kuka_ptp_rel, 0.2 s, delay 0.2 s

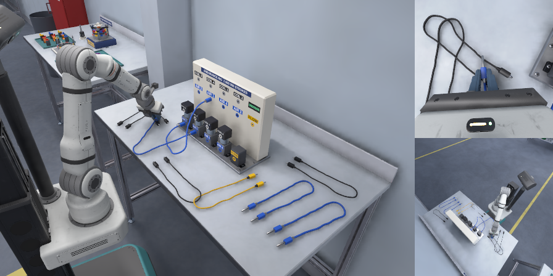R joints -39 11 124 8 16 -11, 453 331 21, 36 34 -87, 69 -73 0, 13. Torso joints 372. Base. Camera 84 -912 811, 37 72 -58, 89 -46 0

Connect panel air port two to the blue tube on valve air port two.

PTP_REL {A1 -0.20, A2 -1.53, A3 -0.92, A4 -3.28, A5 2.28, A6 4.46}
GRIP(0.0)
